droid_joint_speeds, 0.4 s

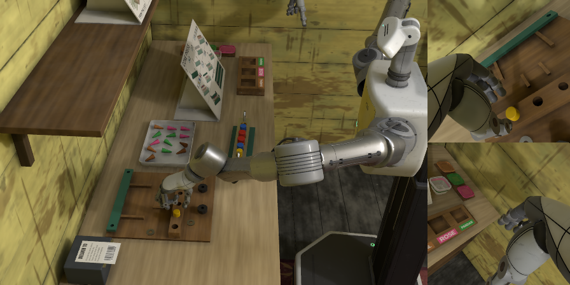R joints 72 134 -58 111 -93 86 -115, 347 -609 332, 0 0 -100, 42 -91 0, 104, tips 9 -10 133, 25 112 135, 7 113 135, -11 113 131. L joints 102 67 -122 110 50 -41 93, 705 285 85, 0 0 -100, -100 -7 0, 37, tips 14 -24 134, 26 -77 136, 6 -77 135, -11 -43 71. Torso joints 640. Base. Camera 447 1370 1189, 10 -78 -61, -99 -12 0

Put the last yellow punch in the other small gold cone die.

[0.00, 0.00, 0.01, 0.00, 0.00, 0.01, 0.00, 0.00, 0.000, 0.000, 0.000, 0.000, 0.000, 0.000, 0.000, 0.000, 0.000, 0.000, 0.000, 0.000, -0.02, 0.00, 0.00, -0.01, -0.02, 0.01, 0.01, 0.64, 0.000, 0.000, 0.000, 0.000, 0.000, 0.000, 0.000, 0.000, 0.000, 0.000, 0.000, 0.000, 0.000, 0.000, 0.000, 0.000]
